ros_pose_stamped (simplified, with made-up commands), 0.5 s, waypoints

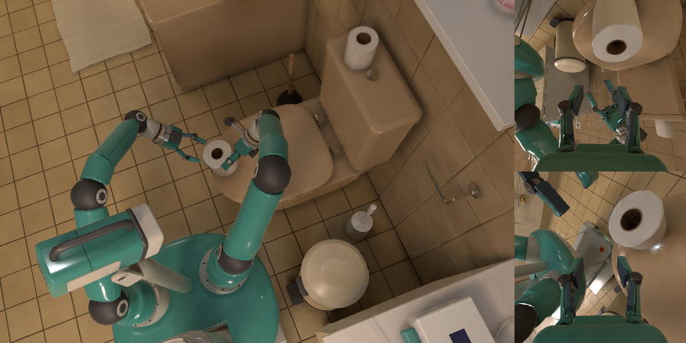R 379 -287 636, -4 63 -78, 52 -65 -55, 56. L 445 -199 661, -42 -63 -66, 79 -61 9, 56. Camera -170 -245 2010, 33 -8 -94, -36 -93 -5
right_pose: {position: {x: 0.3792, y: -0.2865, z: 0.6363}, orientation: {x: -0.906, y: -0.260, z: -0.072, w: 0.326}}
right_gripper: {position: 0.0562}
left_pose: {position: {x: 0.4451, y: -0.1988, z: 0.6608}, orientation: {x: 0.826, y: 0.382, z: -0.353, w: 0.218}}
left_gripper: {position: 0.0560}

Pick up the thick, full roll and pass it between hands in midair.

right_pose: {position: {x: 0.3633, y: -0.3006, z: 0.6628}, orientation: {x: -0.897, y: -0.122, z: -0.004, w: 0.424}}
left_pose: {position: {x: 0.4339, y: -0.2319, z: 0.6053}, orientation: {x: 0.781, y: 0.447, z: -0.377, w: 0.219}}
